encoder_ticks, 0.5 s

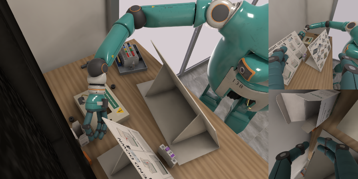R joints 49 75 -41 80 -72 38 -5, 625 -391 101, 64 42 -64, -74 12 -66, 20, tips 0 -19 146, 12 18 147, -12 18 147. L joints 69 50 -5 93 -60 91 -123, 452 117 413, -9 -91 -40, -100 10 0, 126, tips 0 75 145, 12 -74 147, -12 -74 147. Torso joints 469. Base. Camera 818 -150 739, -55 -30 -78, -55 83 7
2602,2906,1584,2953,1229,2477,1994,20,0,-19,146,12,18,147,-12,18,147,2837,2612,1996,3107,1369,3084,645,126,0,75,145,12,-74,147,-12,-74,147,469,0,0,2048

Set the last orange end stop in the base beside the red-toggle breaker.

2822,2814,1400,2866,899,2630,2387,20,0,-19,145,12,18,147,-12,18,147,2832,2610,1995,3106,1368,3084,642,126,0,75,145,12,-74,147,-12,-74,147,470,0,0,2048
